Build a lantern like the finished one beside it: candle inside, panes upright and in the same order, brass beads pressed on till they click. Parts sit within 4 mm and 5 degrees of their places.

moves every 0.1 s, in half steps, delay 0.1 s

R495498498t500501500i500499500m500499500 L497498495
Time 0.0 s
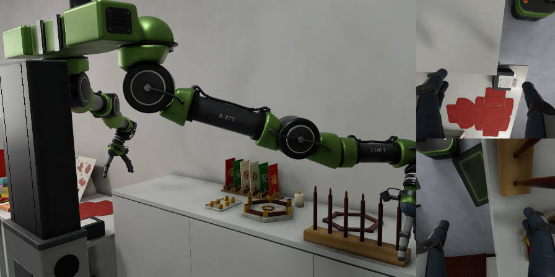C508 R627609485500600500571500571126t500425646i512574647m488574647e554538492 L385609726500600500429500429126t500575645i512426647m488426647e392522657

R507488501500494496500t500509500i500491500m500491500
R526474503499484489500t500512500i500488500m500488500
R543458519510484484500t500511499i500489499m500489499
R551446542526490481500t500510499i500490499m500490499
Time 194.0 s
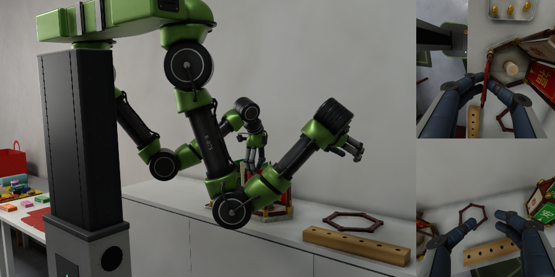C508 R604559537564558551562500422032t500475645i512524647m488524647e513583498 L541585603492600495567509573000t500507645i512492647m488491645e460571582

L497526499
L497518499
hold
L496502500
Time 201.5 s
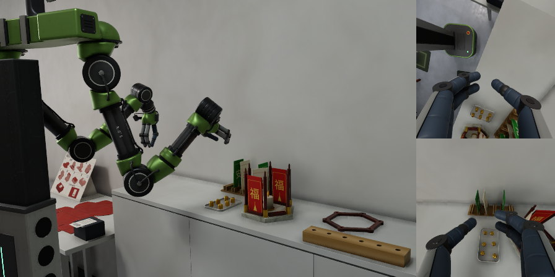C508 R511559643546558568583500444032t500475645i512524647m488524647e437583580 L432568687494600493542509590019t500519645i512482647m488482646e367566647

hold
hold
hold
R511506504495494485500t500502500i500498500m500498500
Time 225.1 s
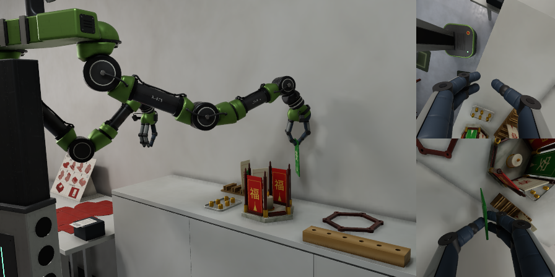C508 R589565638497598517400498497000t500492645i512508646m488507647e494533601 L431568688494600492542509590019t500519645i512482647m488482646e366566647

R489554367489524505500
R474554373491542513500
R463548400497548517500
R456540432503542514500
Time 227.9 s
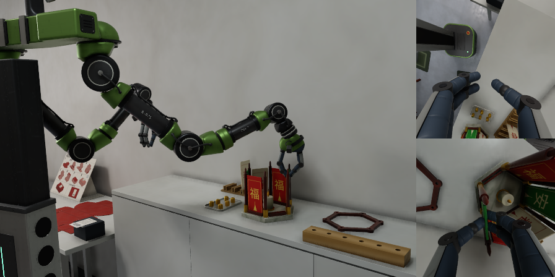C508 R574590612492599513403490522000t500492645i512508646m488507647e480557589 L431568687494600492542509590019t500519645i512482647m488482646e366566647

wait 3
R496498500t500511495i500488495m500487494
Rt500508497i500491496m500489495
R494498501t500505498i500493497m500491496
R494500501t500504499i500494498m500493497
Rt500503499i500495498m500494497
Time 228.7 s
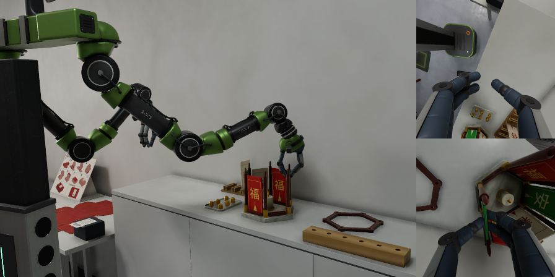C508 R574590612492599513403490522000t500491645i512508646m488507647e480557589 L431568687494600492542509590019t500519645i512482647m488482646e366566647

R496502500i500496498
R496504500t500503499i500497499m500495498
R496504497m500496498
R496502497t500502499
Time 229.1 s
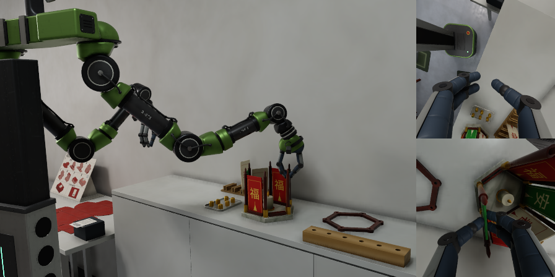C508 R574591612492599513403490522000t500490645i512508647m488507647e479557589 L431568687494600492542509590019t500519645i512482647m488482646e366566647

Rm500497499
Ri500497499
Ri500498499
hold
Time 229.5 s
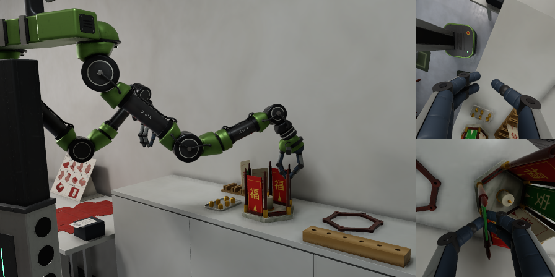C508 R574591612493599513403490522001t500490645i512508647m488508647e479557589 L431568687494600492542509590019t500519645i512482647m488482646e366566647

hold
Rt500499500i500501500m500501500
hold
Rt500499500i500501500
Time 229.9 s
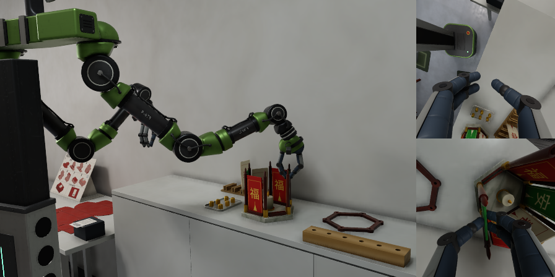C508 R574591612492599513403490522002t500489645i512509647m488508647e479557589 L431568687494600492542509590019t500519645i512482647m488482646e366566647

Rt500499500i500501500m500501500
Rm500501500
Rt500499500i500501500
Ri500501500m500501500
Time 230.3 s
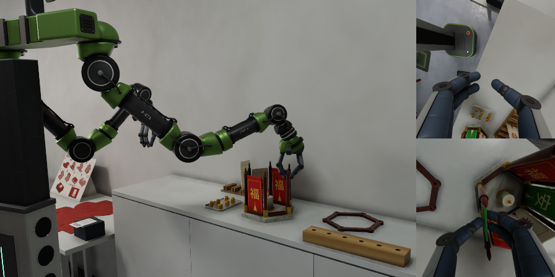C508 R574591612492599513403490522005t500488645i512510647m488509647e479557589 L431568687494600492542509590019t500519645i512482647m488482646e366566647

Rt500499500m500501500
Ri500501500
Rt500499500m500501500
Ri500501500m500501500
Rt500499500i500501500
Rm500501500
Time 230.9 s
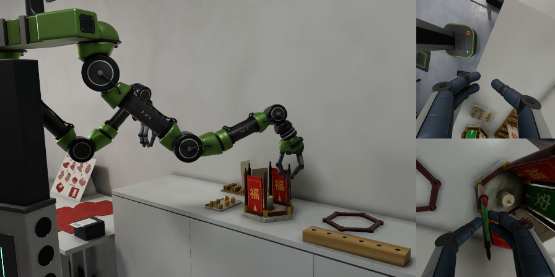C508 R574591612492599513403490522008t500486646i512512647m488511647e479557589 L431568687494600492542509590019t500519645i512482647m488482646e366566647

Rt500499500i500501500
Rt500494500i500507500m500508500
Rt500494500i500507500
hold
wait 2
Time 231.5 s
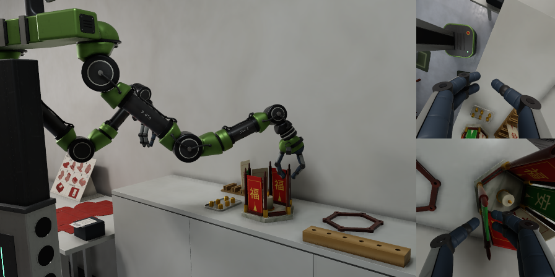C508 R574591612492599513403490522021t500480646i512519647m488519647e479557589 L431568687494600492542509590019t500519645i512482647m488482646e366566647

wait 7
R496474500
R496450500
R497428499501500497500
R496422500500500496500
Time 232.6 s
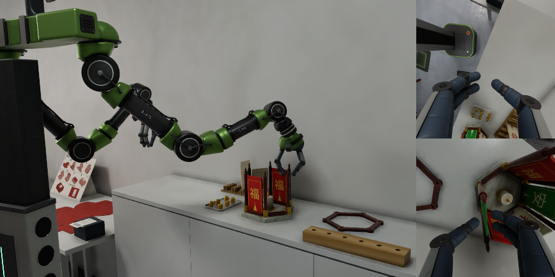C508 R574587612493599513403490522021t500480646i512519647m488519647e480557589 L431568687494600492542509590019t500519645i512482647m488482646e366566647

R490424512498508487500
R482430527498516481500
R460444555500528482500
R439458581505536487500
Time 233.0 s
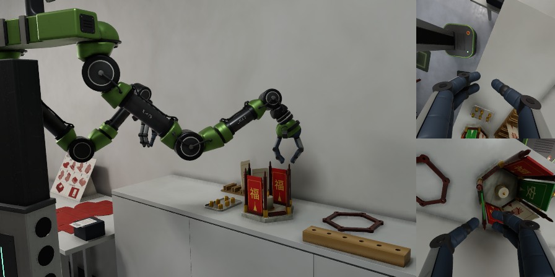C508 R573575614500599513404497527021t500480646i512519647m488519647e480556591 L431568687494600492542509590019t500519645i512482647m488482646e366566647

R422476605513544494500
R414488620519548498500
R414500630522542496500
R419508635519534493500
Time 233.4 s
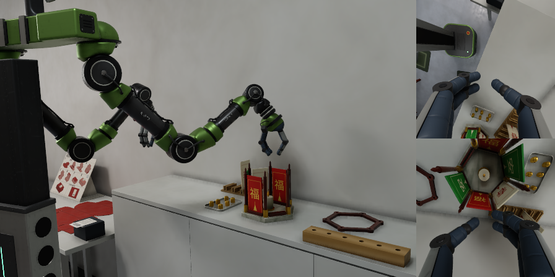C508 R560571634510598520415498552021t500480646i512519647m488519647e472561601 L431568688494600492542509590019t500519645i512482647m488482646e366566647

R423516639513522494500
R427522642505514496500
R432526644500510500500
R435528645497508504500
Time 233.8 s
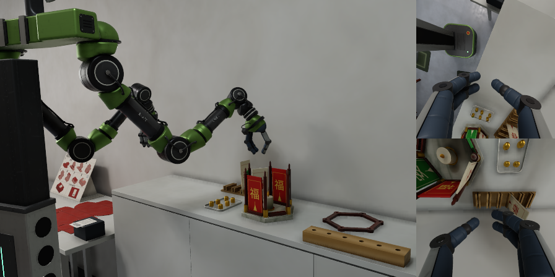C508 R549575658515596523421498561021t500480646i512519647m488519647e464562611 L431568687494600492542509590019t500519645i512482647m488482646e367566647

R440530642495508504500
R445534633495508503500
R452536608496508502500
R463536580497508499500
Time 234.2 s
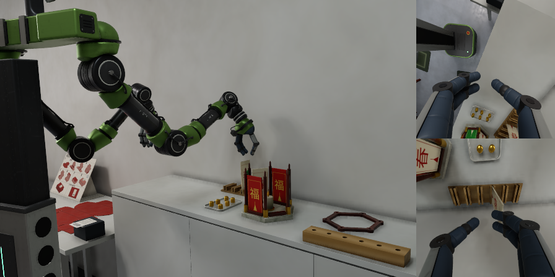C508 R540581680514597519424498565021t500480646i512519647m488519647e462556623 L431568688494600492542509590019t500519645i512482647m488482646e367566647

R475524545
hold
R494502505
hold
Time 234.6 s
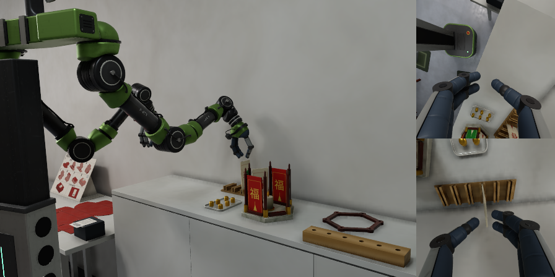C508 R538584686515597519425499566021t500480646i512519647m488519647e460555626 L431568687494600492542509590019t500519645i512482647m488482646e367566647

hold
hold
hold
R500520500501500502500
R502542504
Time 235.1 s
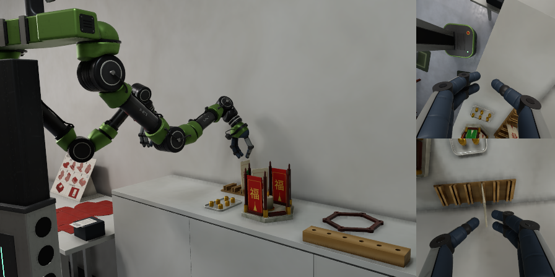C508 R538585686515597519425498566021t500480646i512519647m488519647e460555626 L431568688494600492542509590019t500519645i512482647m488482646e367566647

R504554505
R503548505
R502530504
hold
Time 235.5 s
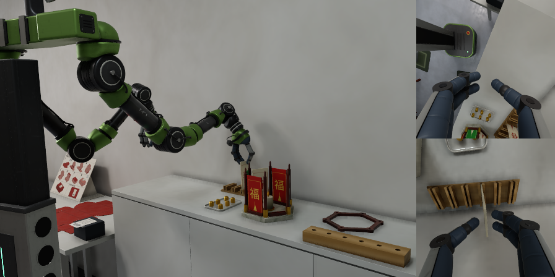C508 R539593687514597519425498566021t500480646i512519647m488519647e460555625 L431568687494600492542509590019t500519645i512482647m488482646e367566647

hold
hold
hold
Rt500505500i500495500m500494500
hold
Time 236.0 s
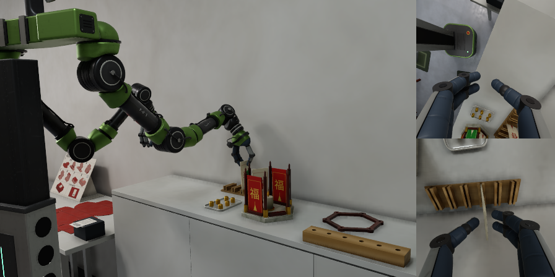C508 R539594687514597519425498566020t500481646i512518647m488518647e460555625 L431568687494600492542509590019t500519645i512482647m488482646e367566647

Rt500505500i500495500m500494500
Rt500505500i500495500m500494500
Rt500505500i500495500m500494500
Rt500505500i500495500m500494500
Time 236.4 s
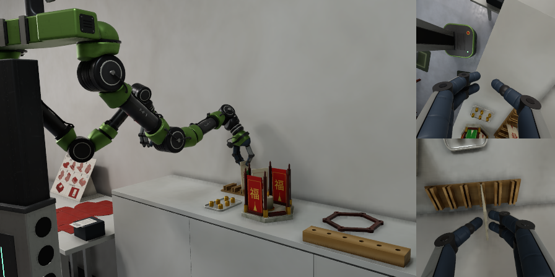C508 R539594687514597519425498566008t500487646i512512647m488511647e460555625 L431568687494600492542509590019t500519645i512482647m488482646e367566647

Rt500505500i500495500m500494500
Rt500503500i500495500m500498499
Rt500504498i500498499m500496498
Rt500510495i500493497m500491496
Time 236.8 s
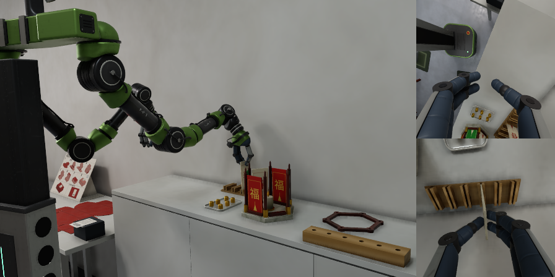C508 R539594687514597519425498566001t500490646i512508647m488508647e460555625 L431568687494600492542509590019t500519645i512482647m488482646e367566647

Rt500516492i500489494m500486494
Rt500517491i500487494m500485493
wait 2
R496490497t500516492
R496480497
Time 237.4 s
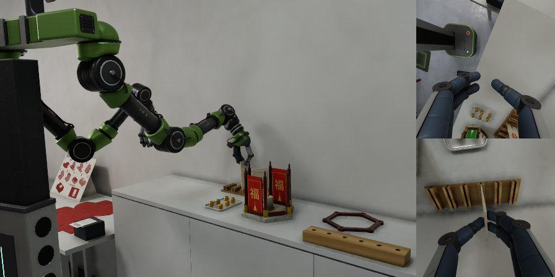C508 R539594687514597519425498566000t500492645i512508646m488507647e460555625 L431568687494600492542509590019t500519645i512482647m488482646e367566647

R497464499
R497452499
R497452499
hold
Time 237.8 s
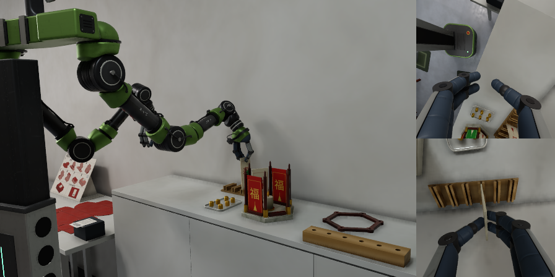C508 R539587687514597519425498566000t500492645i512508646m488507647e461554626 L431568687494600492542509590019t500519645i512482647m488482646e367566647

R495484498
hold
hold
hold
hold
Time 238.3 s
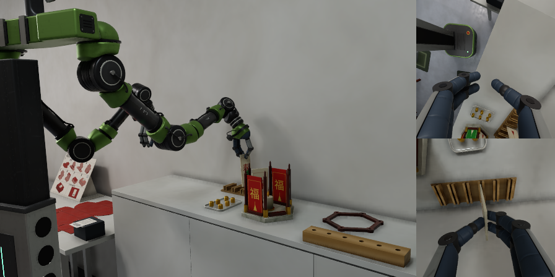C508 R539586687514597519425498566000t500492645i512508646m488507647e461554626 L431568687494600492542509590019t500519645i512482647m488482646e367566647

hold
R507484483498520496500
R520474468498540492500
R539464452500564491500
R556464442504580489500
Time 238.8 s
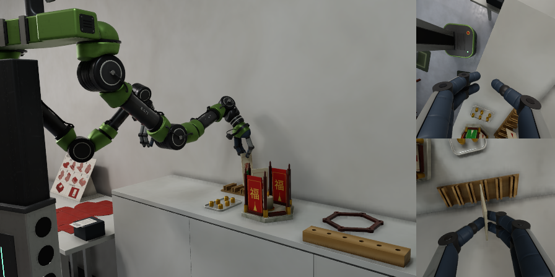C508 R542583683520597516438500578000t500492645i512508646m488507647e463552627 L431568688494600492542509590019t500519645i512482647m488482646e367566647

R577462425508584489500
R592458411511578490500
R601448397514558497500
R603436392513536505500
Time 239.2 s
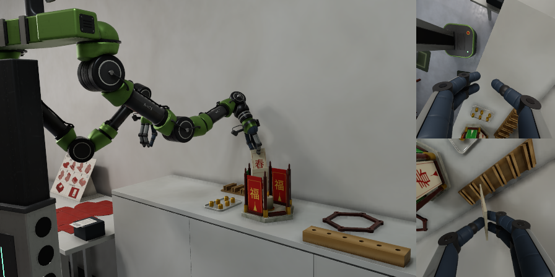C508 R557577670530595510477497597000t500492645i512508646m488507647e472544626 L431568688494600492542509590019t500519645i512482647m488482646e367566647

R594422388515512513500
R585410386517488516500
R571406385515460508500
R561408388513434496500
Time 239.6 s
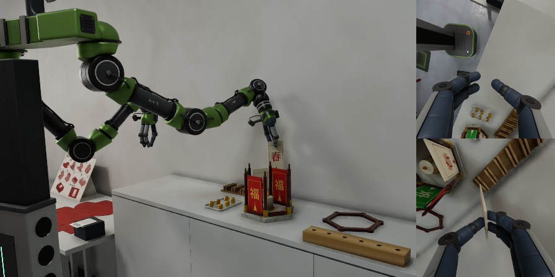C508 R571564652522596519476486596000t500492645i512508646m488507647e484537617 L431568687494600492542509590019t500519645i512482647m488482646e366566647

R551420395506416479500
R545432400499406470500
R538446404491404462500
R528462402482406462500
